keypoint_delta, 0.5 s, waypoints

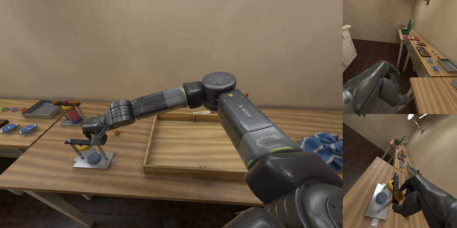R -302 424 347, -25 97 7, -93 -26 25, 21, tips 15 21 125, 15 72 125, 6 43 74, -10 40 66, -22 39 59. L -591 341 86, -10 71 70, 99 -1 14, 40, tips 15 -8 124, 15 -84 125, 6 -43 74, -10 -40 66, -21 -39 59. Base. Head -27 39. Camera 578, 0 64 77, 100 0 0

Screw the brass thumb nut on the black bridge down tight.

R527501513497499502505502499t500500500i500499500m500500500r500500500l500500500 L501500501504499500495500499t500500500i500500500m500500500r500500500l500500500 B500500500 E501500
